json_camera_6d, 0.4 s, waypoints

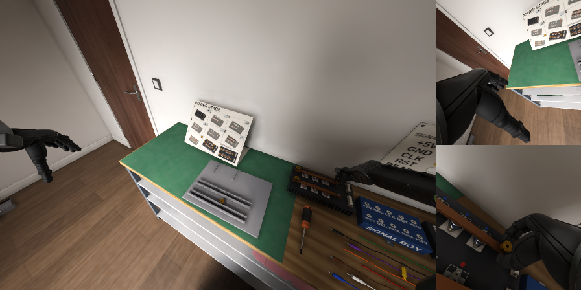R 577 175 693, -1 77 64, 54 -54 65, 25, tips 12 21 104, 21 58 105, 6 58 106, -9 34 50, -19 34 45. L -377 41 353, 0 76 65, 13 64 -76, 81, tips 13 10 103, 18 -89 104, 3 -90 105, -11 -90 102, -24 -88 86. Base. Camera 665, 0 -76 -65
{"right": {"position": [0.577, 0.175, 0.693], "rotation": [-0.841, -0.351, 0.411, 0.540, -0.538, 0.647], "gripper": 0.025, "thumb": [0.012, 0.021, 0.104], "index": [0.021, 0.058, 0.105], "middle": [0.006, 0.058, 0.106], "ring": [-0.009, 0.034, 0.050], "little": [-0.019, 0.034, 0.045]}, "left": {"position": [-0.377, 0.041, 0.353], "rotation": [0.992, -0.084, 0.098, 0.129, 0.642, -0.755], "gripper": 0.081, "thumb": [0.013, 0.010, 0.103], "index": [0.018, -0.089, 0.104], "middle": [0.003, -0.090, 0.105], "ring": [-0.011, -0.090, 0.102], "little": [-0.024, -0.088, 0.086]}, "base": [0.000, 0.000, 0.000]}

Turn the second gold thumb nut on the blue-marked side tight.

{"right": {"position": [0.580, 0.173, 0.692], "rotation": [-1.000, -0.011, 0.004, 0.010, -0.650, 0.760], "gripper": 0.025, "thumb": [0.012, 0.021, 0.104], "index": [0.020, 0.057, 0.105], "middle": [0.006, 0.058, 0.106], "ring": [-0.009, 0.033, 0.055], "little": [-0.018, 0.033, 0.049]}, "left": {"position": [-0.377, 0.041, 0.354], "rotation": [0.992, -0.085, 0.098, 0.129, 0.643, -0.755], "gripper": 0.081, "thumb": [0.013, 0.010, 0.103], "index": [0.018, -0.089, 0.104], "middle": [0.003, -0.090, 0.105], "ring": [-0.011, -0.090, 0.102], "little": [-0.024, -0.088, 0.086]}, "base": [0.000, 0.000, 0.000]}
